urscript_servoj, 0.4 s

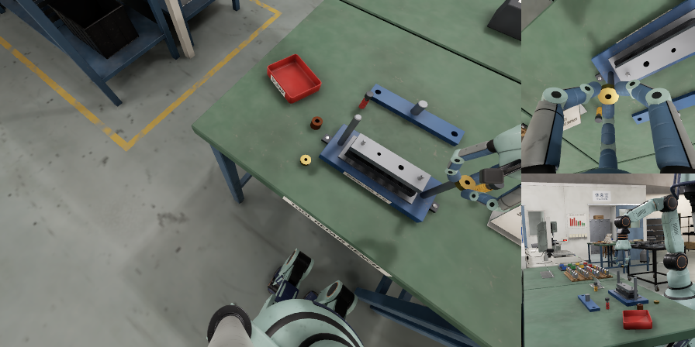R joints -7 -8 111 -2 66 -22, 347 39 169, 0 -1 -100, 87 50 -1, 21, tips 0 -19 146, 16 9 146, -16 9 146. Torso joints 160. Base. Camera 24 245 534, 28 23 -93, 62 -78 0
servoj([-0.1251, -0.1413, 1.9421, -0.0352, 1.1512, -0.3833])
rq_move(217)
set_thumb([0.000, -0.019, 0.146])
set_index([0.016, 0.009, 0.146])
set_middle([-0.016, 0.009, 0.146])
set_torso([0.160])
set_base([0.000, 0.000, 0.0000])

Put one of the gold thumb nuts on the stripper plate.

servoj([-0.1913, -0.0018, 1.9308, -0.0467, 1.0227, -0.3084])
rq_move(244)
set_thumb([0.000, -0.006, 0.140])
set_index([-0.001, 0.000, 0.137])
set_middle([0.002, -0.001, 0.136])
set_base([0.000, 0.000, -0.0002])
